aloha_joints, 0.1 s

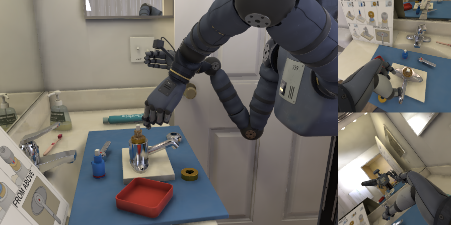R joints 6 14 19 141 43 -53 64, 494 -227 290, 62 78 -5, 75 -58 31, 96, tips 15 -12 123, 21 106 124, 4 106 125, -13 107 122, -28 104 102. L joints 125 25 -119 116 83 -68 147, 509 52 168, 11 -44 -89, -65 -71 27, 28, tips 15 -17 124, 15 -75 125, 6 -43 73, -10 -40 66, -21 -39 59. Torso joints 622. Base. Camera 493 870 453, -2 -95 -31, -100 3 -1
[2.177, 0.443, -2.074, 2.020, 1.452, -1.187, 2.565, 0.29, 0.015, -0.017, 0.124, 0.015, -0.075, 0.125, 0.006, -0.043, 0.073, -0.010, -0.040, 0.066, -0.021, -0.039, 0.059, 0.111, 0.251, 0.324, 2.459, 0.758, -0.924, 1.111, 1.00, 0.015, -0.012, 0.123, 0.021, 0.106, 0.124, 0.004, 0.106, 0.125, -0.013, 0.107, 0.122, -0.028, 0.104, 0.102, 0.622, 0.000, 0.000, 0.000]

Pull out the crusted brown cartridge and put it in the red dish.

[2.163, 0.509, -2.085, 2.079, 1.268, -1.096, 2.610, 0.33, 0.015, -0.014, 0.125, 0.015, -0.078, 0.125, 0.006, -0.043, 0.074, -0.010, -0.040, 0.067, -0.021, -0.039, 0.059, 0.112, 0.251, 0.323, 2.459, 0.756, -0.925, 1.111, 1.00, 0.015, -0.012, 0.123, 0.021, 0.106, 0.124, 0.004, 0.106, 0.125, -0.013, 0.107, 0.122, -0.028, 0.104, 0.102, 0.622, 0.000, 0.000, 0.000]
